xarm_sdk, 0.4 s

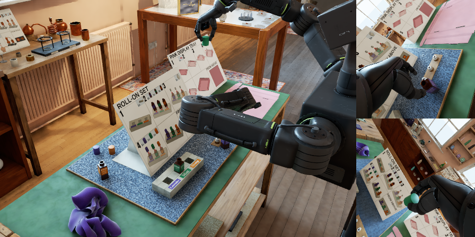R 595 -141 1303, 0 0 -100, 87 50 0, 18, tips 13 23 104, 20 54 105, 6 54 105, -9 36 47, -18 35 42. L 452 -102 972, 0 0 -100, -91 42 0, 27, tips 13 -12 105, 13 -67 106, 5 -36 63, -8 -34 56, -18 -33 50. Base. Camera -43 885 1678, 51 -68 -52, -80 -60 0
right.set_servo_cartesian([594.9, -141.4, 1303.2, -179.8, 0.2, 119.7])
right.set_gripper_position(194)
right.move_thumb(12.6, 23.3, 104.2)
right.move_index(20.2, 54.4, 105.0)
right.move_middle(5.8, 54.2, 104.9)
right.move_ring(-8.9, 35.9, 46.8)
right.move_little(-18.4, 35.3, 42.4)
left.set_servo_cartesian([452.1, -102.5, 971.9, 180.0, -0.1, -114.8])
left.set_gripper_position(284)
left.move_thumb(12.6, -11.9, 104.5)
left.move_index(13.0, -66.5, 105.8)
left.move_middle(5.4, -36.4, 62.5)
left.move_ring(-8.5, -33.8, 55.7)
left.move_little(-17.6, -33.1, 50.1)
base.move(0.0, 0.0, 0.0)

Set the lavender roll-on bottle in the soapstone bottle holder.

right.set_servo_cartesian([594.9, -141.3, 1303.2, -179.8, 0.2, 119.7])
right.set_gripper_position(35)
right.move_thumb(15.5, 36.3, 100.2)
right.move_index(18.7, 45.7, 102.2)
right.move_middle(5.0, 49.3, 102.8)
right.move_ring(-8.7, 35.8, 47.0)
right.move_little(-18.0, 35.3, 42.2)
left.set_servo_cartesian([452.5, -104.2, 936.7, 179.9, 0.0, -115.3])
left.set_gripper_position(287)
left.move_thumb(12.6, -11.7, 104.5)
left.move_index(13.0, -66.7, 105.8)
left.move_middle(5.4, -36.4, 62.6)
left.move_ring(-8.6, -33.5, 55.2)
left.move_little(-17.4, -33.1, 50.3)
base.move(0.0, 0.1, 0.0)
